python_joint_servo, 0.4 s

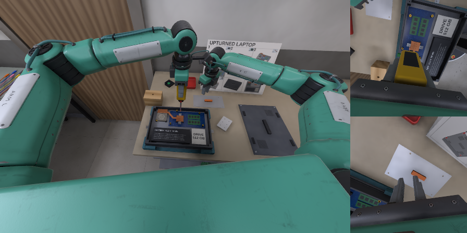R joints 78 44 -83 94 -99 89 -161, 627 -243 78, 1 0 -100, 51 -86 0, 20. L joints 93 9 -84 96 94 -96 -12, 511 -75 209, -1 -1 -100, -99 16 0, 42. Torso joints 601. Base. Camera 127 -9 573, 56 -6 -83, -10 -99 0
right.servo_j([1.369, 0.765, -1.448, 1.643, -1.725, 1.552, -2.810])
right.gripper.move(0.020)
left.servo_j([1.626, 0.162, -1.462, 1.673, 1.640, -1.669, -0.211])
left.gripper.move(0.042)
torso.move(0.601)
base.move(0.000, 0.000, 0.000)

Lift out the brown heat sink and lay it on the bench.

right.servo_j([1.368, 0.765, -1.448, 1.642, -1.725, 1.552, -2.810])
left.servo_j([1.615, 0.164, -1.468, 1.677, 1.628, -1.660, -0.212])
left.gripper.move(0.032)
